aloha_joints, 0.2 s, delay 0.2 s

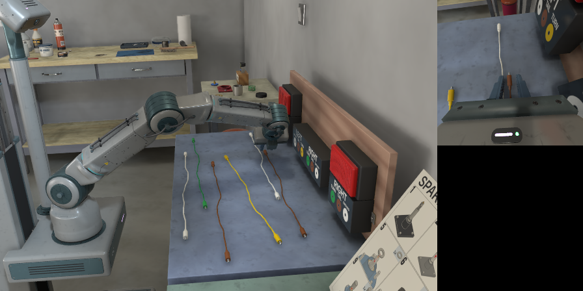R joints 13 49 34 64 21 66 -88, 695 209 32, -1 70 -71, 100 1 -1, 26. Torso joints 280. Base. Camera 457 -1149 589, 5 93 -37, 100 -6 -4
[0.220, 0.858, 0.600, 1.118, 0.360, 1.150, -1.540, 0.24, 0.280, 0.000, 0.000, 0.000]

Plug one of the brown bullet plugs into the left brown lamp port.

[0.209, 0.887, 0.595, 1.100, 0.353, 1.138, -1.546, 0.24, 0.280, 0.000, 0.000, 0.000]
